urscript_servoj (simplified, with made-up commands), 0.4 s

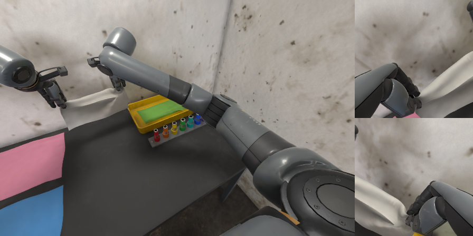R joints 71 27 -43 82 43 -80 46, 711 3 1013, 8 8 -99, 98 19 9, 0, tips 18 33 123, 23 47 124, 6 47 124, -13 48 121. L joints 88 71 -71 89 -110 68 -125, 668 199 1011, 11 -2 -99, -97 -21 -10, 0, tips 16 -32 123, 24 -48 124, 6 -47 124, -13 -47 121. Torso joints 550. Base. Camera 127 -32 1311, 68 -28 -68, -38 -92 0
right: servoj([1.2396, 0.4797, -0.7495, 1.4380, 0.7435, -1.4048, 0.7945])
right: rq_move(255)
right: set_thumb([0.018, 0.033, 0.123])
right: set_index([0.023, 0.047, 0.124])
right: set_middle([0.006, 0.047, 0.124])
right: set_ring([-0.013, 0.048, 0.121])
left: servoj([1.5316, 1.2368, -1.2421, 1.5453, -1.9168, 1.1849, -2.1817])
left: rq_move(255)
left: set_thumb([0.016, -0.032, 0.123])
left: set_index([0.024, -0.048, 0.124])
left: set_middle([0.006, -0.047, 0.124])
left: set_ring([-0.013, -0.047, 0.121])
set_torso([0.550])
set_base([0.000, 0.000, 0.0000])

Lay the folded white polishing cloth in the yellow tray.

right: servoj([1.1441, 0.6225, -0.6898, 1.5490, 0.7927, -1.4027, 0.7368])
right: set_thumb([0.021, 0.063, 0.109])
right: set_index([0.022, 0.029, 0.114])
right: set_middle([0.006, 0.037, 0.118])
left: servoj([1.5962, 1.0773, -1.2823, 1.5075, -1.9600, 1.2305, -2.0717])
left: set_thumb([0.021, -0.067, 0.107])
left: set_index([0.021, -0.028, 0.114])
left: set_middle([0.006, -0.038, 0.119])
left: set_ring([-0.012, -0.047, 0.120])
